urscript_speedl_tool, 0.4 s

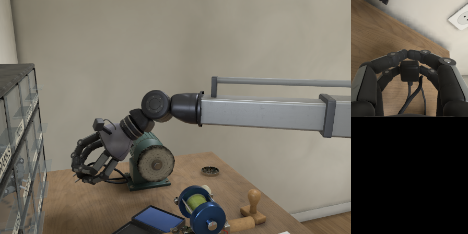R -233 312 699, -79 61 -8, -46 -50 73, 0, tips 18 -8 140, 18 3 138, -18 23 146, -18 -23 146. Camera 431, 0 25 97, 100 0 0

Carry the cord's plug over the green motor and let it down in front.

speedl(in_tool([-0.001, 0.028, -0.019, -0.11, 0.09, -0.26]), a=5)
rq_move(255)
set_thumb([0.000, -0.036, 0.021])
set_index([0.000, 0.046, 0.035])
set_middle([0.000, 0.038, 0.031])
set_ring([0.000, -0.038, 0.032])
